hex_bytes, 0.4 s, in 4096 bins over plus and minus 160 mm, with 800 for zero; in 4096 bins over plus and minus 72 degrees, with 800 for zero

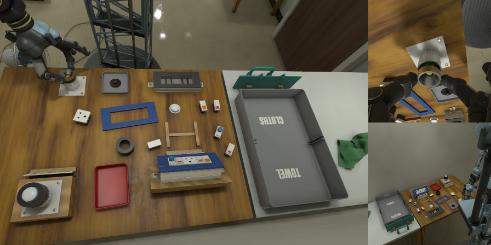R -319 633 478, 30 95 -8, 27 -1 96, 40, tips 0 -33 176, 30 100 173, 0 30 178, -30 101 173. Camera 719, 14 89 44, 99 -16 0

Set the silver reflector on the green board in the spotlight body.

8207FC867800800800D77800800800800800800800800800800800800
